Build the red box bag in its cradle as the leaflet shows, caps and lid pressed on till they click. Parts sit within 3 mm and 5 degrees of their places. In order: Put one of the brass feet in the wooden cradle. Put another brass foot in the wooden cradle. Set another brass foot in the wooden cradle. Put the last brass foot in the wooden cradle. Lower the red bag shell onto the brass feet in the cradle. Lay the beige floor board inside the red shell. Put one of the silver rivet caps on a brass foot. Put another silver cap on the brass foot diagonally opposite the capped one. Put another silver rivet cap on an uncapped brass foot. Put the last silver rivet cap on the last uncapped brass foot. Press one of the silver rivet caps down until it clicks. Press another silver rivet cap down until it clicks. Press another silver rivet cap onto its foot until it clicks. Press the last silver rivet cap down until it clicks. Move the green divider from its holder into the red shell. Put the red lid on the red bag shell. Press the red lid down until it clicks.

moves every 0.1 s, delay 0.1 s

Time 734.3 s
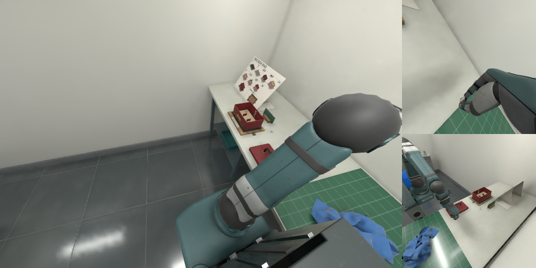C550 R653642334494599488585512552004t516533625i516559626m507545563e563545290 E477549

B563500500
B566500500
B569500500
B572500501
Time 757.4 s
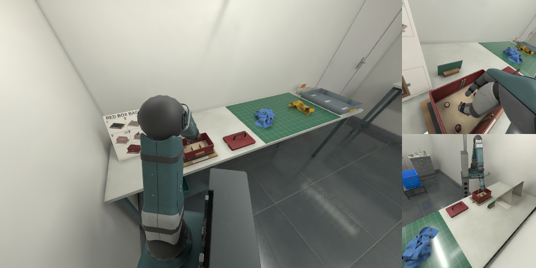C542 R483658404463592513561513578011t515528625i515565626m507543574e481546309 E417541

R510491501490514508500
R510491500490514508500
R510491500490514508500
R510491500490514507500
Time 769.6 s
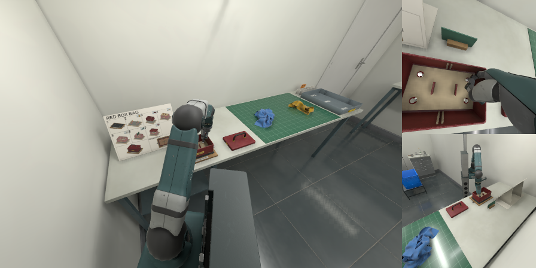C542 R504664409489584446517555582000t533578595i529607622m505541564e491566335 E417541

R499506498i500504499
R499503499
R499501499
R500500500i500505499
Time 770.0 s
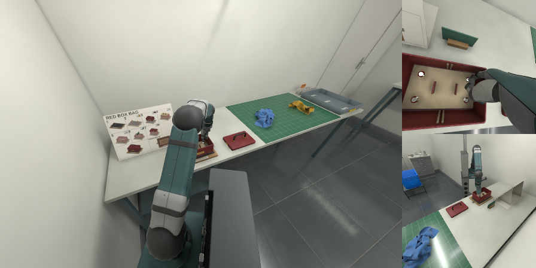C542 R504663409489582444516557580000t533578595i528609622m505541564e491567335 E417541

R500500500
hold
R500501500i501505498
hold
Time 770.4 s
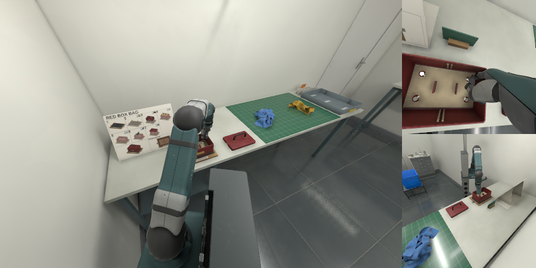C542 R504662409489581442516559579000t533578595i528610622m505541564e491567336 E417541

hold
R500490500
R500477500
R499462500500498500500i500498500
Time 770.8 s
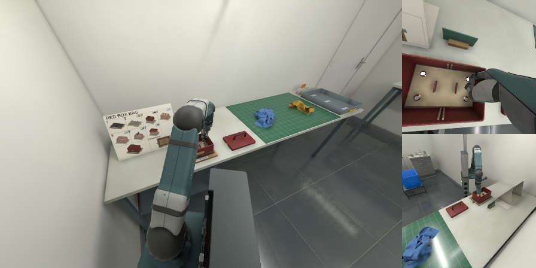C542 R504660408488580441515560579000t533578595i529614620m505541564e491567336 E417541

R496455499500495500500i500496501
R491463498499489500500
R486478496499484500500i500498501
R484489496499482500500
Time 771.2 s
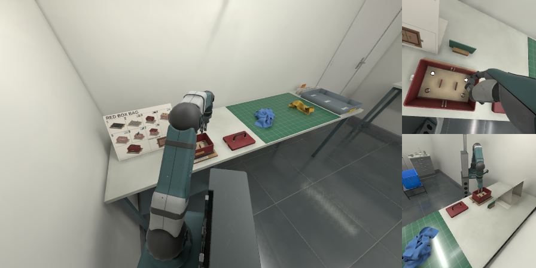C542 R503645408493580441509560580000t533578595i529611621m505541564e489563332 E417541

R483495495500481500500
R484498495500481500500
R484499495500481500500
R485500495500482500500
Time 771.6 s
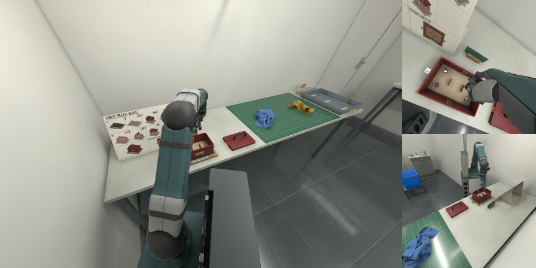C542 R496642405512580441484560578000t533578595i529610622m505541564e485560330 E417541

R484500496500482500500
R484501495499481500500
R485502495500481500500
R485504495500482500500
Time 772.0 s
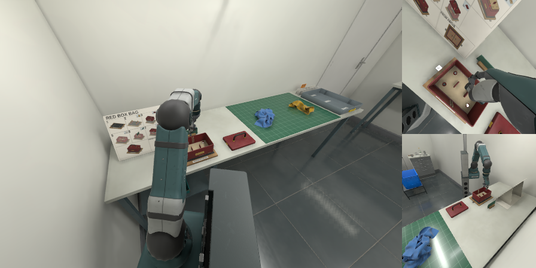C542 R490642404527580446464560571000t533578595i529610622m505541564e482558328 E417541

R485507495500482500500
R486519495500484500500
R489530496500487500500
R494534497500492500500
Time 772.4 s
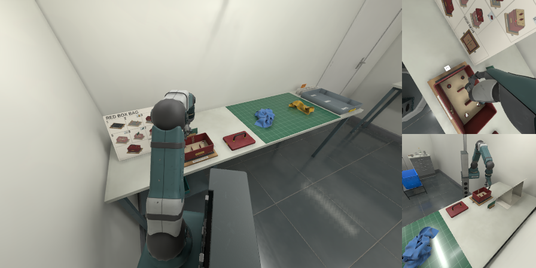C542 R484648402540580455447560560000t533578595i529610622m505541564e479557327 E417541

R498532499
R500525500500500500500
R500517500
R500510500
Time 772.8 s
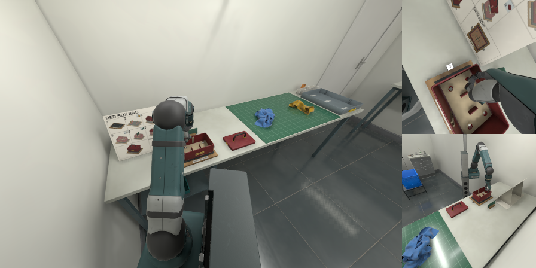C542 R484660402542580457445560557000t533578595i529610622m505541564e478560330 E417541

R500505500
R500503500
R500502500
R500502500
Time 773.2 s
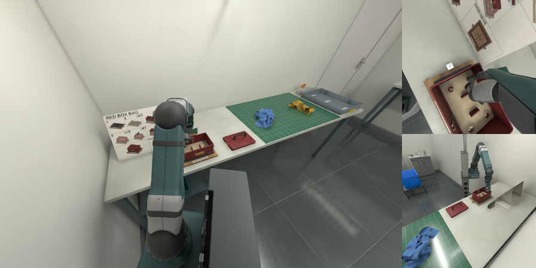C542 R484662402542580457445560558000t533578595i529609622m505541564e478561332 E417541

Ri500501499
hold
hold
R501503498
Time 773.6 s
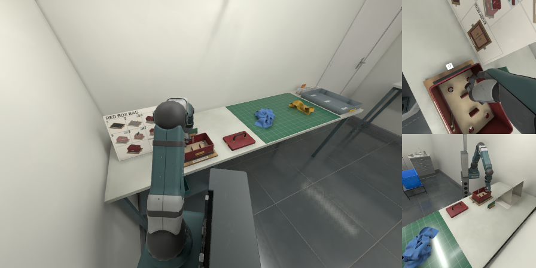C542 R484662402542580457445560558000t533578595i529609621m505541564e478561332 E417541

R502505498
R502507498
R502508497
R502510497i499501500
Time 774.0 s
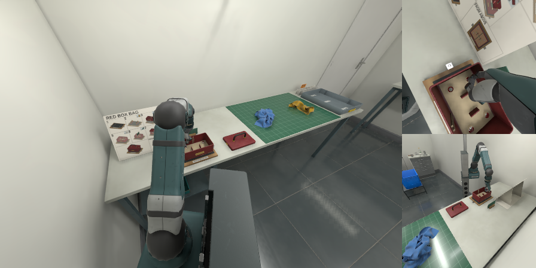C542 R484663402542581458445559559000t533578595i529609621m505541564e478561332 E417541

R503511496498501500500
R504513496
R504514496
R504514495i498502500
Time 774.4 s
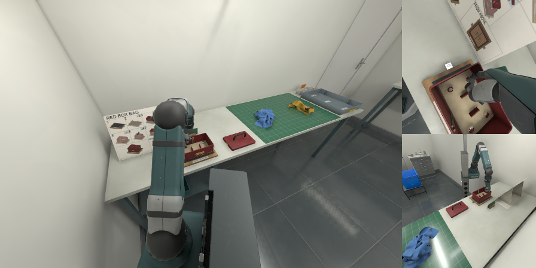C542 R484663402541581459445558560000t533578595i530608622m505541564e479561332 E417541

hold
R504512496i497503500
R503510497i497504499
R502507498i496504499
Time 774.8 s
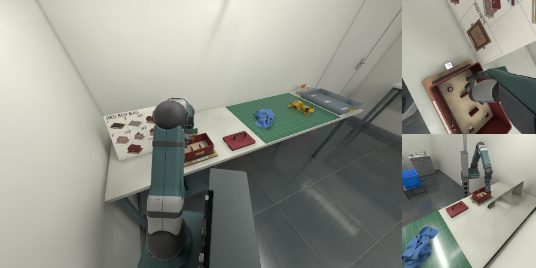C542 R484663402542582460445558560000t533578595i530608622m505541564e479560331 E417541

R501505499
R500503500i496504499
R500501500497499500500i497504498
R500501500i497505498
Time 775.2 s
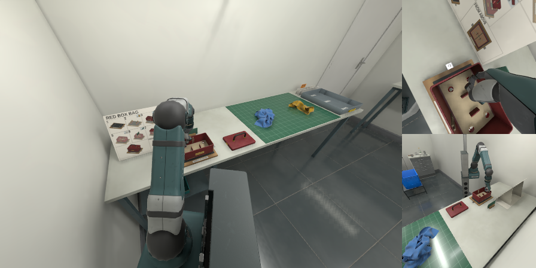C542 R484662402542581458445559559000t533578595i528610622m505541564e478561331 E417541

Ri498503498
hold
Ri499503499
hold
Ri500502499
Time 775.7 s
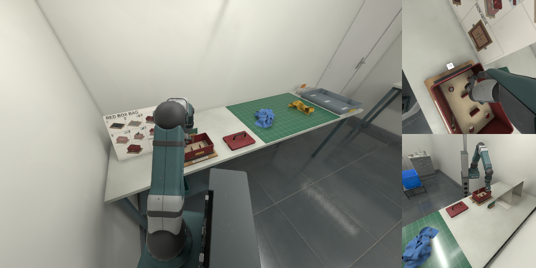C542 R484662402542580457444560557000t533578595i527611621m505541564e478561332 E417541

R500500500
R502493499500498500500
R504486496500495500500i501502500
R507487490500489500500i501498501
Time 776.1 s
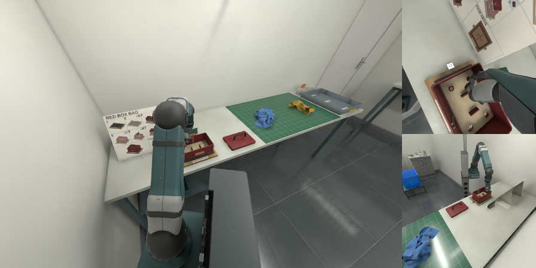C542 R484660401543580458443560556000t533578595i527612620m505541564e478561331 E417541

R509494486500484500500i501497501
R511497485500481500500
R511497485499481500500
R510500486499483500500
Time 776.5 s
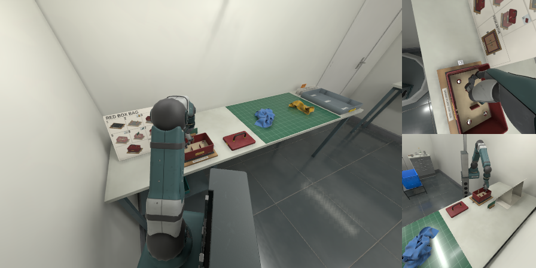C542 R489657396552580469432560542000t533578595i528610621m505541564e479557326 E417541

R509503488500485500500
R506508493500491500500
R502511497
R500510500
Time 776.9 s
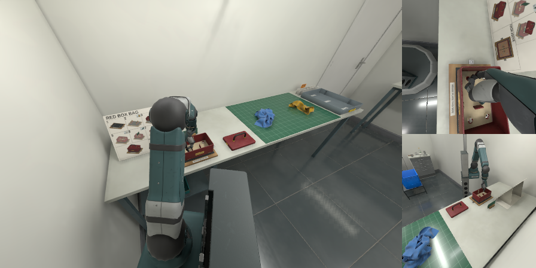C542 R492659392556580479425560529000t533578595i529610621m505541564e480554323 E417541

R500506500
R500503500
R500503500
hold
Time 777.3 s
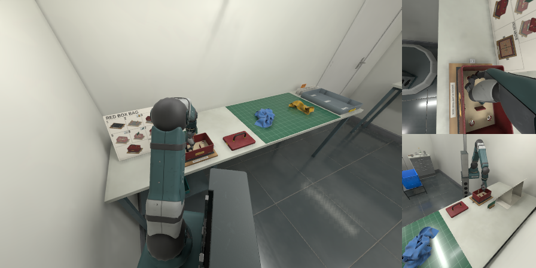C542 R492662392556580478426560529000t533578595i529610621m505541564e480555324 E417541

hold
R500502500
hold
hold
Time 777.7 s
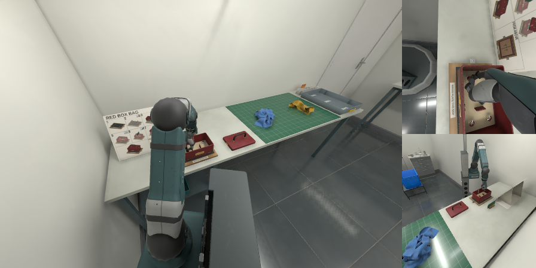C542 R492662393556580478426560529000t533578595i528609621m505541564e480555324 E417541

hold
R501503499
R501504499i501502500
R502506499
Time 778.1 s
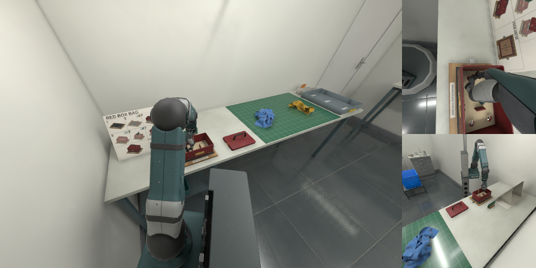C542 R492662393556580479426560529000t533578595i528609622m505541564e480555324 E417541

R502508499
R503509498
R504511498499501500500
R504512497
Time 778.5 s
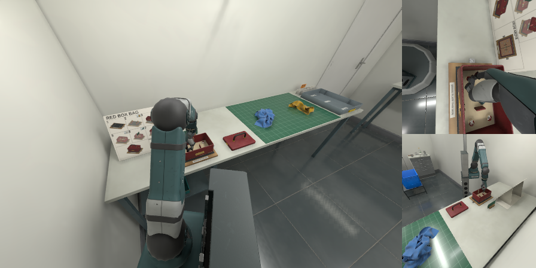C542 R492662393556580479426560530000t533578595i529608623m505541564e480555325 E417541

R504514497i500504498
Ri499504498
R504513497i499505498
R503510498
R502507498
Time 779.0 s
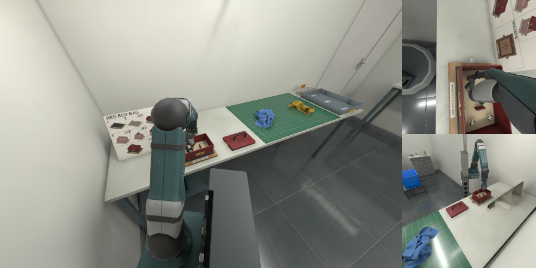C542 R492663393556580479426560531000t533578595i529608622m505541564e480555325 E417541

R501504499498499500500i499506498
R500501499
R499501500
R498501500
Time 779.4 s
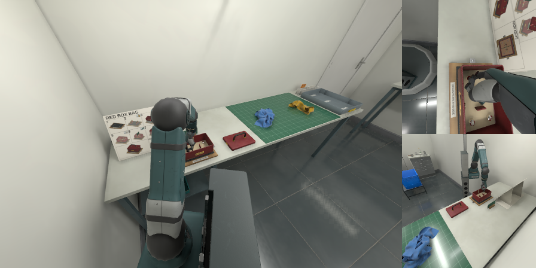C542 R492662392556580478426560529000t533578595i528610621m505541564e480555324 E417541

hold
hold
hold
R500499500
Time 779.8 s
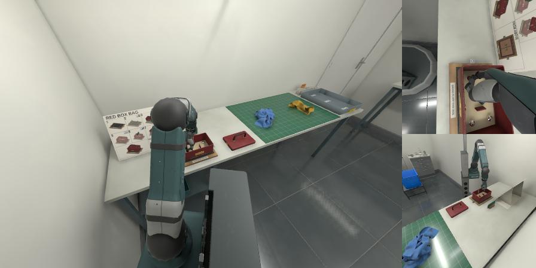C542 R492662392556580478426560529000t533578595i528610621m505541564e480555324 E417541

R500497500i501503498
Ri501501499
R500500500i501497501
R500503500
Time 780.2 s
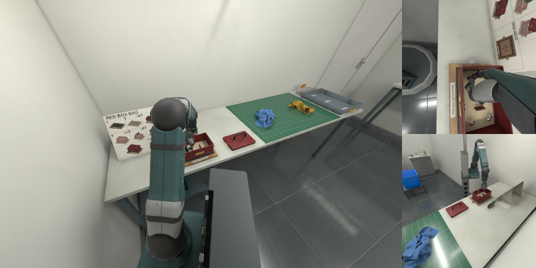C542 R492661392556580478426560529000t533578595i529613620m505541564e480555324 E417541

R500503500
hold
hold
R501502500
R502504499
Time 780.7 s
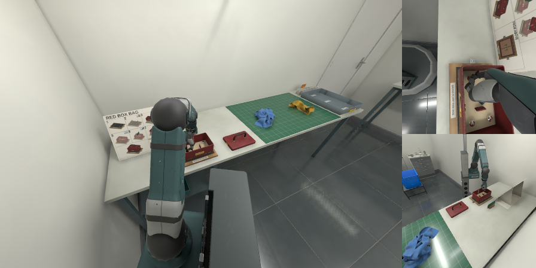C542 R492662392556580478426560529000t533578595i529610621m505541564e480555324 E417541

R502505499
R502507499i499499501
R503509499
R503510498
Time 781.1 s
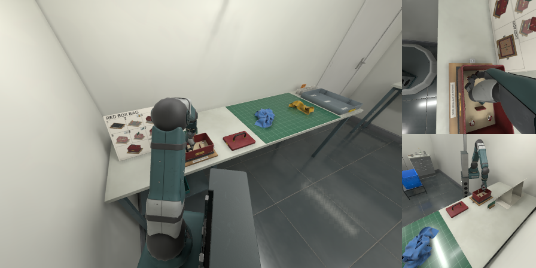C542 R492662393556580478426560529000t533578595i529610621m505541564e480556325 E417541

R504512498499501500500
R505514498
R505515498
R505517497i498500500
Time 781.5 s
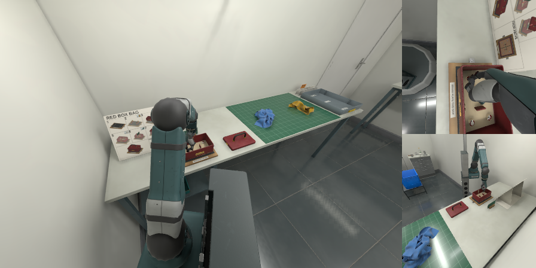C542 R492662393556580479426560530000t533578595i530609622m505541564e481556325 E417541

hold
Ri497501500
R505514498
R504511498
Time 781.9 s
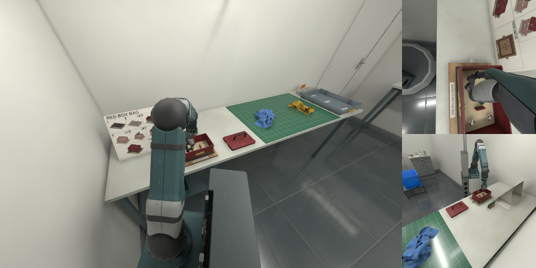C542 R492662393556580479426560531000t533578595i530609622m505541564e481555325 E417541

R503509499i497502499
R502506499
R501504500499499500500
R499502500i497501500
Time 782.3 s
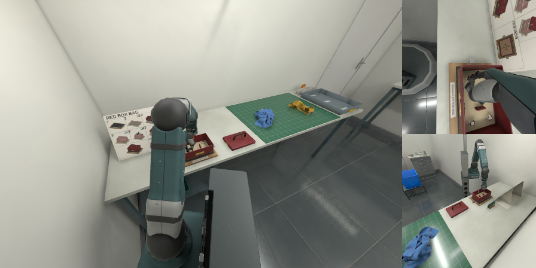C542 R492662393556580478426560530000t533578595i529610621m505541564e480555325 E417541

R499501500
hold
hold
hold
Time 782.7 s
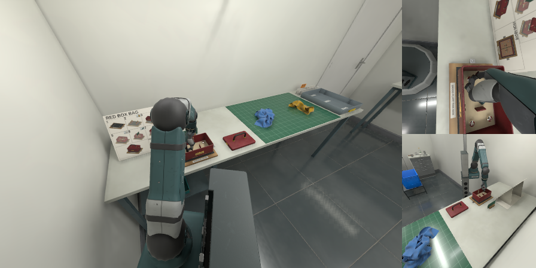C542 R492662392556580478425560529000t533578595i527610621m505541564e480555324 E417541

R500494500i500501500
R500487500
R500476500i502499500
R500468500
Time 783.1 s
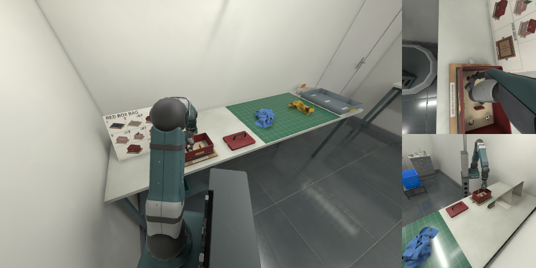C542 R492660392556580478425560529000t533578595i527611621m505541564e480555323 E417541

R500463500
R500465500
R500478500
R500492500
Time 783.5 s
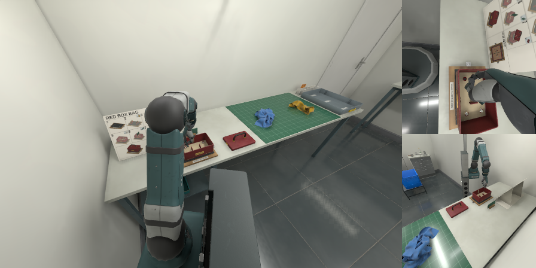C542 R492645392556580479425560529000t533578595i529610621m505541564e480551317 E417541

hold
hold
hold
R501500500t500494508i499499501m500499504
Rt497473523i498497502m500499522
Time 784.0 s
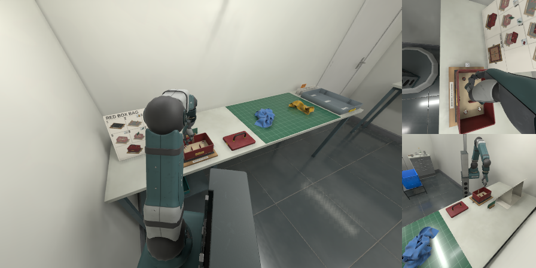C542 R492643392556580478426560529000t533578595i529610621m505541564e480551317 E417541

Rt490436531i496497503m500526553
Rt488429521i496498502m501559554
R499501500t487445506i497498501
Rt491469497i499498501m501534508
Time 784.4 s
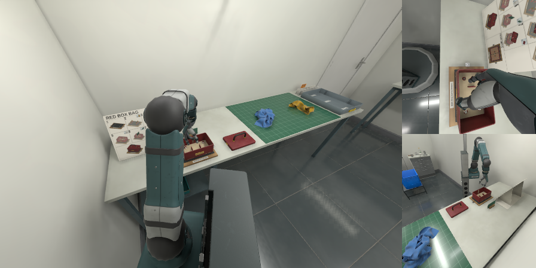C542 R492643392556580478426560529048t525523627i525608623m505564618e480551317 E417541

R500500500t494483496m501518499
Rt497490497m500511499
hold
Rm500503500
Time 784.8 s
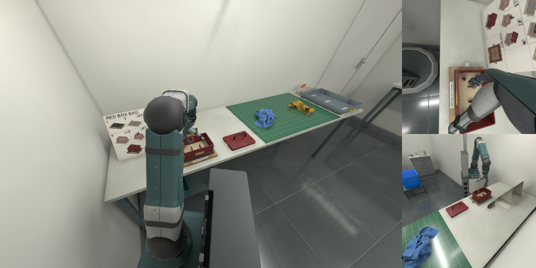C542 R492643392556580478426560529096t515490624i524605624m506604625e480551317 E417541

R499500502501500500500t500508501i500496501m500494500
R497500512506502500500t500517501i500488501m500487500
R493500525512505499500t500516501i500487501m500488500
R491500532516507500500t500513500i500489500m500488500
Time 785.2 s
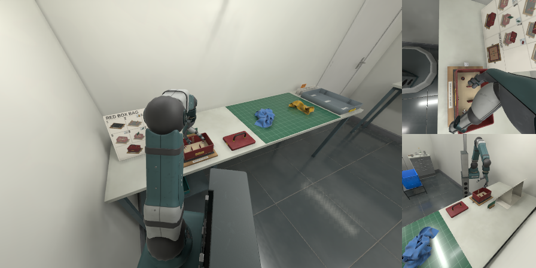C542 R491643394556580480426559532087t515497624i524599626m506599625e479551317 E417541

R491500533517507500500t500513500i500490499m500488500
R491500533517507501500t500514500i500490500m500488500
R491500533517507502500t500513500i500489500m500488500
R491500533517507502500t500510500i500488500m500488500
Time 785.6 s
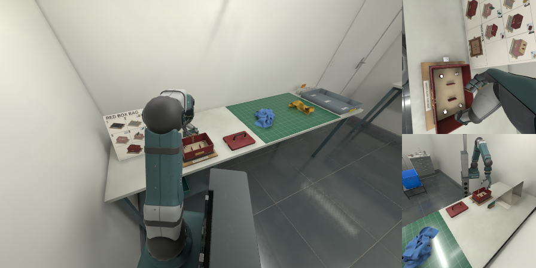C542 R488643408554584494430549552055t515514624i524584625m506583625e478551318 E417541

R491499532518506503500t500507500i500488500m500488500
R491499532518506503500t500502500i500495500m500495500
R490500532517506504500t500499500i500498500
R490501532517506505500t500503499i500498499m500498499
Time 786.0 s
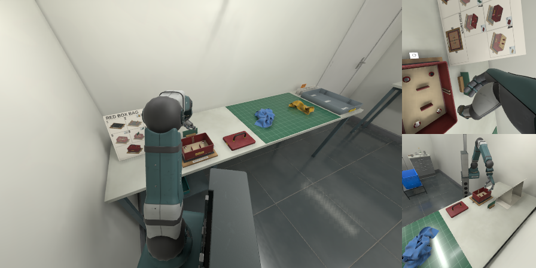C542 R484643423551586509434531568031t515524624i524571626m506570625e477552320 E417541

R491501532517506505500t500502500i500497500m500498500
R491502532517505505500t500502500i500498500
R491505532517505506500t500505499i500497500m500497500
R491513531516505506500t500499500i500499500m501500500
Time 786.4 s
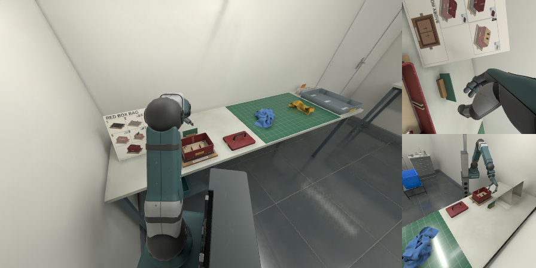C542 R480644437546585525439509579028t515526624i524569625m506569625e477555324 E417541

R492522528515504506500t500499500
R494528518510502504500i500501500m500501500
R497529507505501502500
R499523501
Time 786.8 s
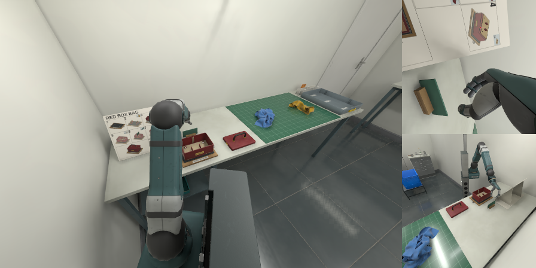C542 R477651448541583539444489582027t515526624i524568625m507568625e476561331 E417541

R499516500
R499509500
R499506499
hold
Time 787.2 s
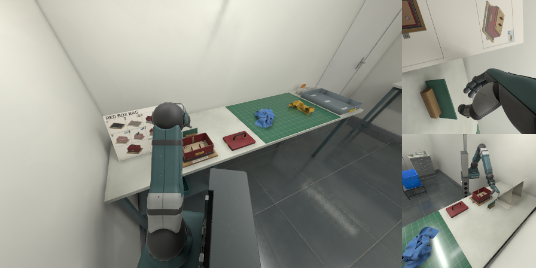C542 R477659449540583540444488582027t515526624i524568625m506568625e476564335 E417541

hold
hold
R501511500
R502521499
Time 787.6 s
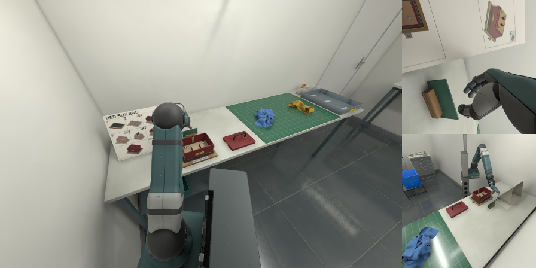C542 R477659449540582540444488582027t515526624i524568625m506568625e476565335 E417541

R502524499
R501519499
R500515500
R500513500
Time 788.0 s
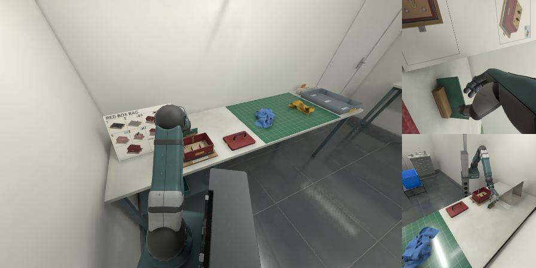C542 R477668448540582540444488582027t515526624i524568625m506568625e476568338 E417541

R500508500
hold
hold
R500500500t500504500i500496500m500496500
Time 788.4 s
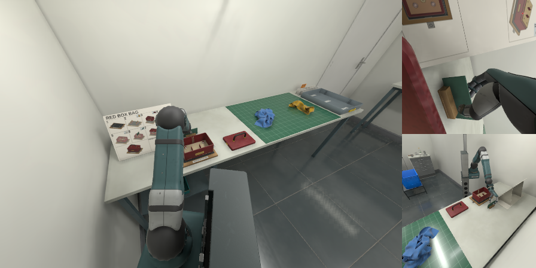C542 R477671448540582540444488582027t515526624i524568625m506568625e476570340 E417541

hold
Ri500495500m500496500
Rt500503500i500495500m500495500
Rt500503500i500495500
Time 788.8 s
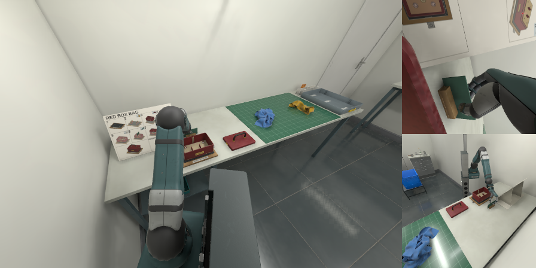C542 R477672448540582540444488582019t515530624i524564625m506564625e476570340 E417541

Ri500495500m500495500
Rt500503500i500495500m500495500
Rt500503500i500495500m500495500
Rt500503500i500495500m500495500
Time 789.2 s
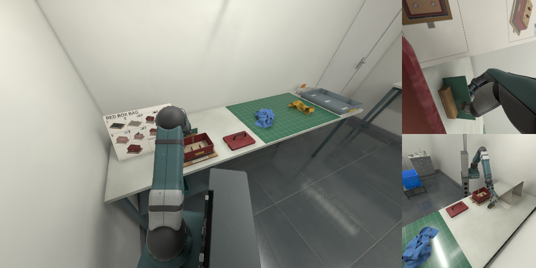C542 R477672448540582540444488582011t515532624i524558625m506558625e476570340 E417541

Rt500503500i500495500m500495500
Rt500504501i500499500m500495500
Rt500504500
Rm500500499
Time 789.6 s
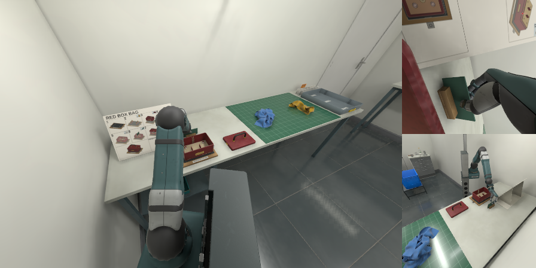C542 R477671448540582540444488582002t515536625i524555626m506552626e476570340 E417541

R501500500500500500500t501516494i498489496m499492495
Rt504531484i495481491m498484490
Rt506541474i493475487m498478486
Ri491477488
R499499499m497480487
